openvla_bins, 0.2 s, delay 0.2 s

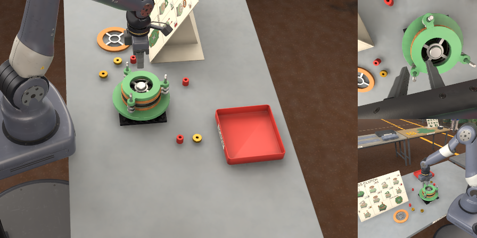R -122 -184 1847, -4 64 77, 15 76 -63, 35. Base. Camera 2277, 5 -64 -77

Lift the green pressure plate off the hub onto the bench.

127 140 142 128 128 128 80 128 128 128
